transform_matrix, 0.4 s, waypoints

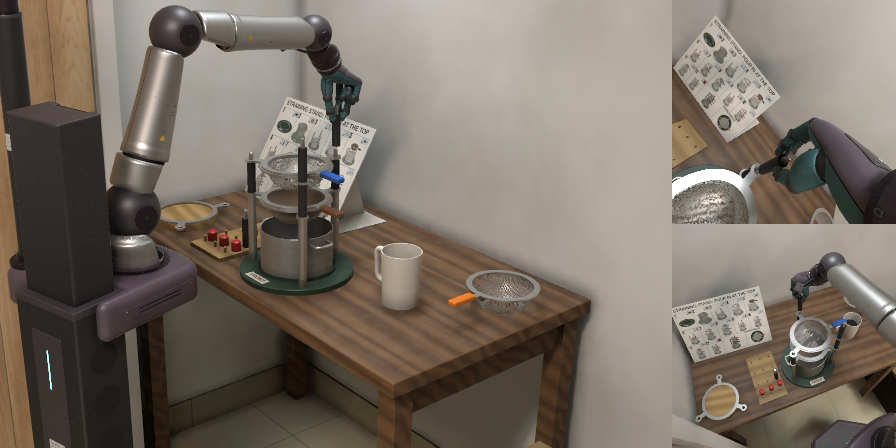R 639 -65 363, 0 0 -100, 100 5 0, 13, tips 15 33 124, 24 61 125, 6 60 125, -10 43 56, -22 41 51. Base. Camera -1103 -1334 937, 75 55 -36, 59 -81 1
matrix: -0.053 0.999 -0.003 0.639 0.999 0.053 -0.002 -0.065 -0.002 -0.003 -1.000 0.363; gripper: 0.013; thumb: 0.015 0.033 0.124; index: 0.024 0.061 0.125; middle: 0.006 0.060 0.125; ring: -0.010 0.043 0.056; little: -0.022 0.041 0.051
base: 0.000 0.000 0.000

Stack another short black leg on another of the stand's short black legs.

matrix: -0.054 0.998 0.012 0.639 0.998 0.053 0.020 -0.064 0.019 0.013 -1.000 0.356; gripper: 0.000; thumb: 0.015 0.040 0.122; index: 0.023 0.057 0.124; middle: 0.007 0.057 0.124; ring: -0.011 0.043 0.057
